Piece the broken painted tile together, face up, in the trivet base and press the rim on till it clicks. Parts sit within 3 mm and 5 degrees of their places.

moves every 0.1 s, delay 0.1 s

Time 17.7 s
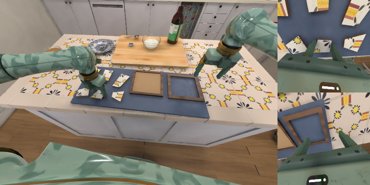C554 R584590341500600500599500488070e617543277 L451611332499600500591501459049e387547300 E511554

R500517499500500499466 L501481499
R500524499 L501479499500501500500
R500526499 L502485500500504500500
R500524499 L504493500499507500500
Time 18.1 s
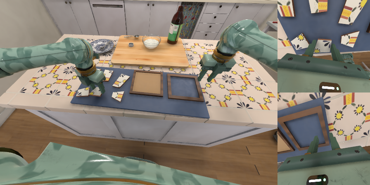C554 R584599341501600500599499488036e616548277 L451603332499600500590501457049e386544300 E511554

R499517499 L507498500499512500500
R499509499 L509499501500516500500
R500503499 L512499502501521500500
L514499502500526500500
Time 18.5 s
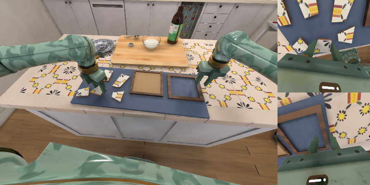C554 R584604341501600500599499488036e616550277 L455603332499600500578500437049e389545303 E511554

L517500502500531500500
L520500502500535500500
L523499503501539500500
L524499503500543500500
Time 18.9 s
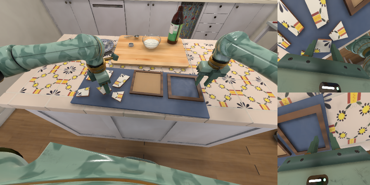C554 R584604341501600500599499488036e616550277 L464603333499600500537500407049e396547308 E511554

L525499503500546500500
L527499503500547500500
L528500503501549500500
L528500503501550500500
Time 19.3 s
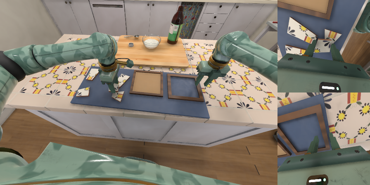C554 R584604341501600500599499488036e616550277 L475603335499600500468499405049e406551313 E511554

L527499503500548500500
L526499504500547500500e526514507
L525499503500545500500e525515505
L524499503500543499500
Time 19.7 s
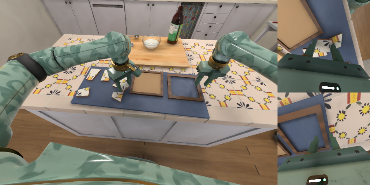C554 R584605341501600500599499488036e616550277 L486603337499600500414499448049e418557317 E511554

L522499503501539499500
L520500502501535500500
L517501501500530500500
L514501502500526500500
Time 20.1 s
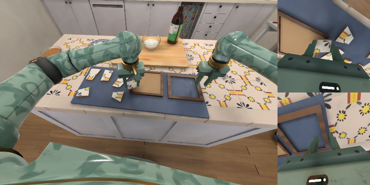C554 R584605341501600500599499488036e616550277 L495603338499600500400499499049e427560318 E511554

L511503501500521499500
L509505500500516500500
L506506500501511500500
L504505501501507500500
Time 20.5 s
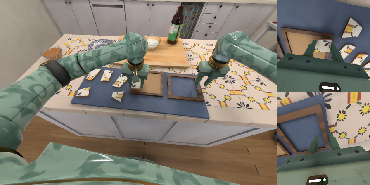C554 R584605341501600500599499488036e616550277 L499606338499600500403499524049e431563318 E511554

L502503500500504500500
L501502499500502500500
hold
hold
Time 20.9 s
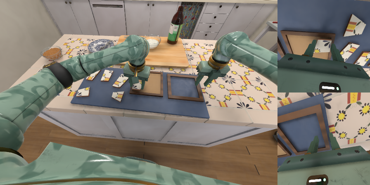C554 R584605341501600500599499488036e616550277 L500607338500600500404500528049e432565318 E511554

hold
hold
hold
L500499500
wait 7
L499500499
L499501499
L499501500499500499500
L500501500
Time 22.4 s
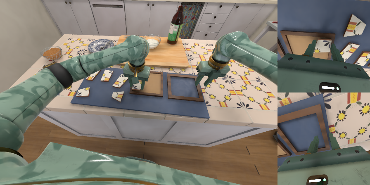C554 R584605341501600500599499488036e616550277 L499607338500600500404500528049e431565317 E511554

L500503499500500500500
L500504499e501507498
R500499499 L500504499
L500503499
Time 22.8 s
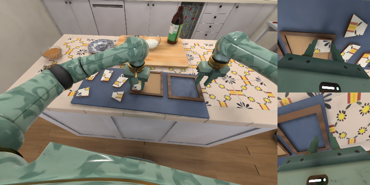C554 R584604341501600500599499488036e616550277 L499608338500600499404500528049e432567317 E511554

L499503499
L498503499
hold
hold
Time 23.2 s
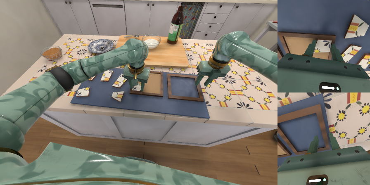C554 R584604341501600500599499488036e616550276 L499610338500600499404500528049e431568316 E511554

hold
hold
L499500499
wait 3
L499500499500500500510
L499500499500500500507
hold
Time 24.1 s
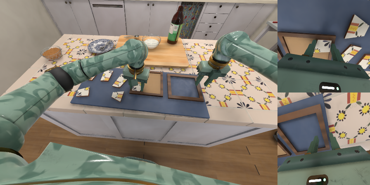C554 R584604341501600500599499488036e616550276 L499610338500600499404500527058e431568316 E511554

hold
L500497500
L500493500
L499489500
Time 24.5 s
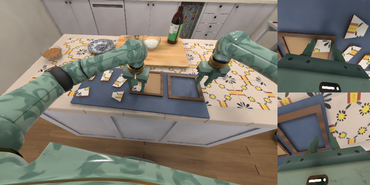C554 R584604341501600500599499488036e616550276 L499609338500600499404500528056e431568316 E511554

L498486499
L494487499500499500519
L487492499500498500500
L476497499500497500500
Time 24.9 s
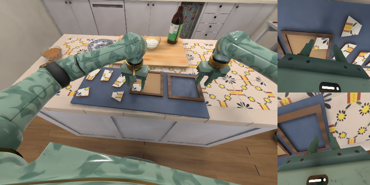C554 R584604341501600500599499488036e616550276 L496604338500600500403500526075e428563317 E511554

L464499498500495500500
L453500497500492500500
L444500496499491500500e451498481
L438500496499490500500e448496475
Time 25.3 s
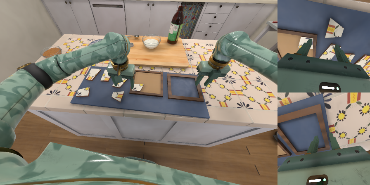C554 R584604341501600500599499488036e616550276 L477604337501600500401501516075e410563312 E511554

L433500497500489501500e446494469
L431500497500489501500e448491465
L434501496499490500500e453489463
L440501497499491500500e461487464
